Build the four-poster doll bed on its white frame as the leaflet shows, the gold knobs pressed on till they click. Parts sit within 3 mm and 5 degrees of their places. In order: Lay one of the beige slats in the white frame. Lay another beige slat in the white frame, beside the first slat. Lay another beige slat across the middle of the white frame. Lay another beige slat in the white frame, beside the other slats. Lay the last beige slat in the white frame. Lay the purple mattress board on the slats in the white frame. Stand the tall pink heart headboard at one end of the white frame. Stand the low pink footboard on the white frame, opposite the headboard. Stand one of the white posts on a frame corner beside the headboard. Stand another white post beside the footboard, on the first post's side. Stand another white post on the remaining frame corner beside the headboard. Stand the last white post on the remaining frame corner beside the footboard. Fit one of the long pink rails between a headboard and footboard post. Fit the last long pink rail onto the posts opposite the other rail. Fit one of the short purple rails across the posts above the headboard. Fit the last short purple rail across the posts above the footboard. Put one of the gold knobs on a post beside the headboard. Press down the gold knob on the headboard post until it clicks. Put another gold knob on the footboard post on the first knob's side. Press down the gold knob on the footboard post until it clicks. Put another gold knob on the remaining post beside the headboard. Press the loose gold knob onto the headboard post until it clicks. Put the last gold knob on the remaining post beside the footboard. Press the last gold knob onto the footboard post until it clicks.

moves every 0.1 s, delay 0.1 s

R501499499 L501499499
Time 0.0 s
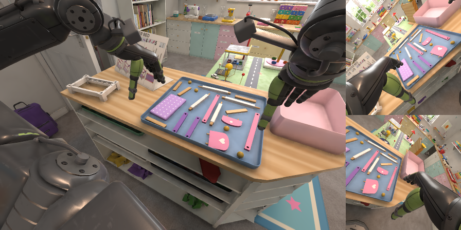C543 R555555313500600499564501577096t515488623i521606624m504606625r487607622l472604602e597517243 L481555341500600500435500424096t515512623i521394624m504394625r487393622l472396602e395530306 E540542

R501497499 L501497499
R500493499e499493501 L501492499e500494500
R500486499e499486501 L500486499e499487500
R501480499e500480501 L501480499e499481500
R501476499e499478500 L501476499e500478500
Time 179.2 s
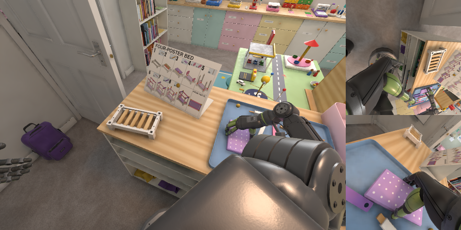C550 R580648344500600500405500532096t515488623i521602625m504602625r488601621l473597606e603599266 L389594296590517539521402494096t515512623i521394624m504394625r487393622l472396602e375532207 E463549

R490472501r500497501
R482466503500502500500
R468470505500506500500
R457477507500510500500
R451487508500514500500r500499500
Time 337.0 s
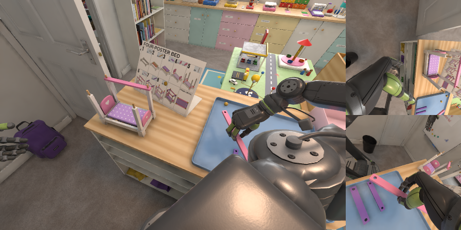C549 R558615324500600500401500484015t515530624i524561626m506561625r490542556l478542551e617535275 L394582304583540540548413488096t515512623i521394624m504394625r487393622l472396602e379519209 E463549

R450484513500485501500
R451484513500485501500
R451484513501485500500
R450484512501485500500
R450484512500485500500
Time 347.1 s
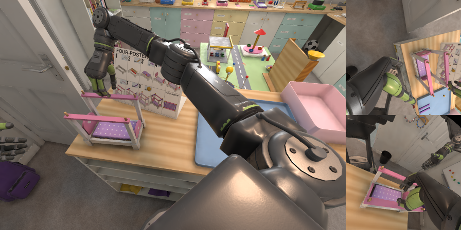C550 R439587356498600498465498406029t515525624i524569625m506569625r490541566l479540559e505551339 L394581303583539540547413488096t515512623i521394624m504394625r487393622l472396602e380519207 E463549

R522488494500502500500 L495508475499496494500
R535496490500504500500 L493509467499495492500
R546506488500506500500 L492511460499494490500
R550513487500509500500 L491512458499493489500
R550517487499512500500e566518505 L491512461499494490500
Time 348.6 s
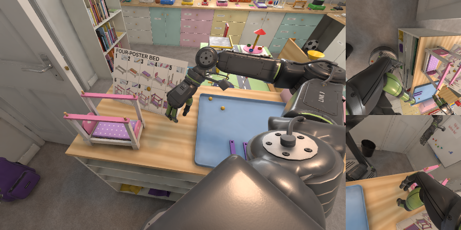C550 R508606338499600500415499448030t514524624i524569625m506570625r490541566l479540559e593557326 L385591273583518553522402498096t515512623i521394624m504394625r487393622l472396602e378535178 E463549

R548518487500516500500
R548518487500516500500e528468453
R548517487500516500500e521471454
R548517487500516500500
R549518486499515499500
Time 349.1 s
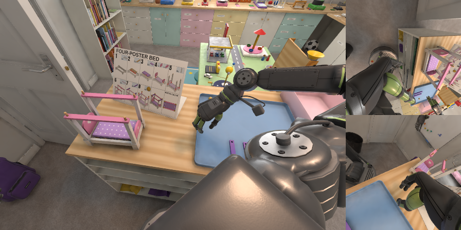C549 R534616331499600500403499476030t514524624i524569625m506570625r490541566l479540559e611539301 L385591274583518553522402498096t515512623i521394624m504394625r487393622l472396602e378535178 E463549

R548518487499515499500
R547518487500516500500
R548518487500515500500
R548518487500513499500
R547519487500510499500
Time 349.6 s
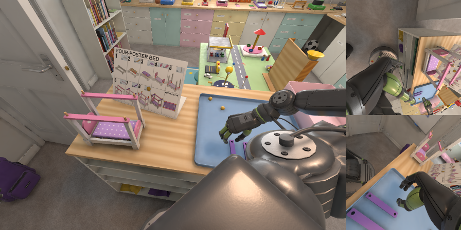C549 R561626324499600500400499505030t514524624i524569625m506570625r490541566l479540559e615531279 L385591274583518553522402498096t515512623i521394624m504394625r487393622l472396602e378535178 E463549

R545520488500508499500
R540521489500505500500
R533520491500503500500
R521518495
R511516498
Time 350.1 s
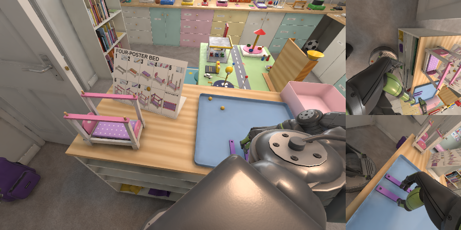C549 R582637319499600501401499516030t514524624i524569625m506570625r490541566l479540559e617537266 L385590274583518553522403498096t515512623i521394624m504394625r487393622l472396602e378535179 E463549

R503509499
hold
R499499500
hold
hold
hold
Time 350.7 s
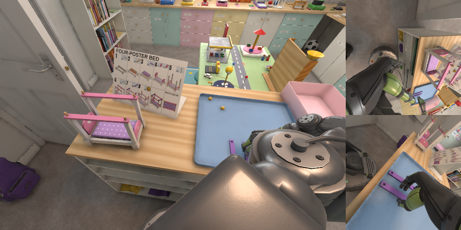C549 R584641318500600501401500516030t514524624i524569625m506570625r490541566l479540559e618540266 L385591274583518553522403498096t515512623i521394624m504394625r487393622l472396602e378535179 E463549

R499499501 L499500501
R498499502 L499500502
hold
R498500500
R499500500
hold
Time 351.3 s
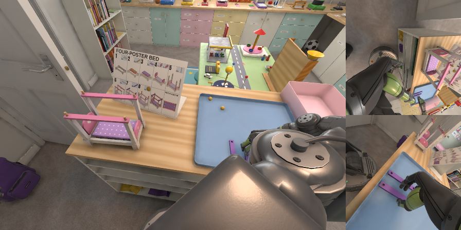C549 R583641319500600501401500516030t514524624i524569625m506570625r490541566l479540559e618540267 L385591274583518553522403498096t515512623i521394624m504394625r487393622l472396602e378535179 E463549

R500499500
R498500497
R496501494
R496502496
R498503498
R499506500499500500500
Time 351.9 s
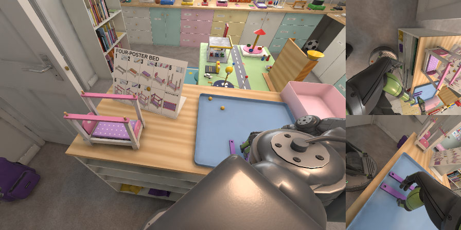C549 R582642317500600501401500516030t514524624i524569625m506570625r490541566l479540559e618540266 L385591274583518553522403498096t515512623i521394624m504394625r487393622l472396602e378535179 E463549

R500509500
R500510500
R500510500
R500508501
R500506500
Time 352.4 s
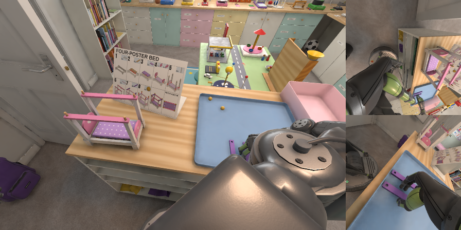C549 R582646317500600500401500516030t514524624i524569625m506570625r490541566l479540559e618543268 L385591274583518553522403498096t515512623i521394624m504394625r487393622l472396602e378535179 E463549

R499503500
hold
Ri500501500
Rt501501500
Rt501505500i500495500m500495500
Ri500495500
Rt500505500i500495500m500495500
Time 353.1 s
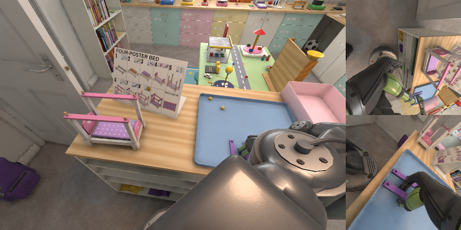C549 R582648317500600500401500516029t515524624i524568625m506569625r490541566l479540559e618544269 L385591274583518553522403498096t515512623i521394624m504394625r487393622l472396602e378535179 E463549

Rt500505500i500495500m500495500
Rt500505500i500495500m500495500
Rt500505500i500495500m500495500
Rt500501500m500495500
R500501500t500506498i499498499m500499499
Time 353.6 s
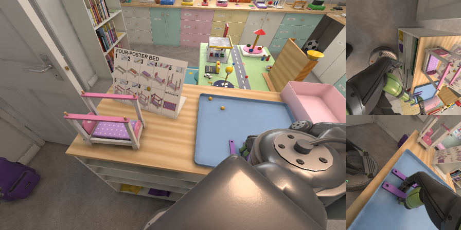C549 R582648317500600500401500516017t515528625i524561626m506561626r490541566l479540559e618544269 L385591274583518553522403498096t515512623i521394624m504394625r487393622l472396602e378535179 E463549

Rt501511497i499496498m500497498r500500498l500500499
Rt501515496i499495498m500496498r500500497l500500497
hold
Rm500495498r500500497
R499499500r500500497l501501498
R497493501i499494498l501501498e499493502
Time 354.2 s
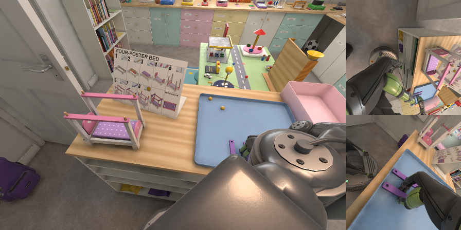C549 R582648317500600500401500516016t515530624i524560625m506561625r490540563l478540556e618544269 L385591274583518553522403498096t515512623i521394624m504394625r487393622l472396602e378535179 E463549

R494484502r500500497l501501498
R485477505l500500498
R476473509r500501497l500500498
R466473513
R458475516r500501498l500501498
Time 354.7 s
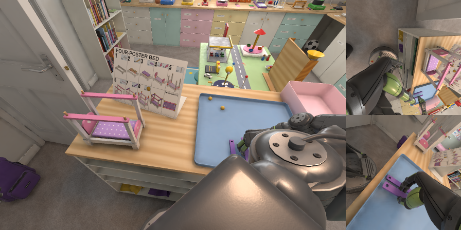C549 R576639319500600500401500516015t515530624i524560625m507561625r490541559l479541553e617537270 L385590274583518553522403498096t515512623i521394624m504394625r487393622l472396602e378535179 E463549

R454478518
R454480518501499500500
R454480518r500501499
R454480517
R454480517e487492536
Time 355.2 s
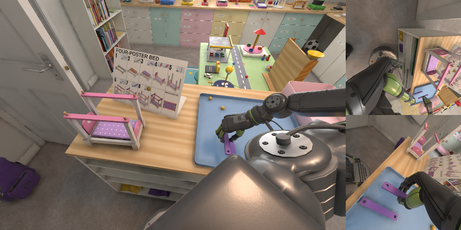C549 R552627328500600500401500515015t515530624i524560625m507561625r490542557l478542551e614530285 L385590274583518553522403498096t515512623i521394624m504394625r487393622l472396602e378535179 E463549

R454480517500500500500
R453480517
R453480517
R453479517501500501500
R454479518
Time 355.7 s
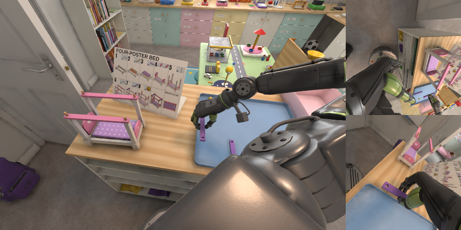C550 R526617337501600500401501514015t515530624i524560625m507561625r490542556l478542551e607531305 L385591274583518553522402498096t515512623i521394624m504394625r487393622l472396602e378535179 E463549

R454480518500500501500
R454480517
R454479516501499500500
R454479516e456559535
R453479514e450543533
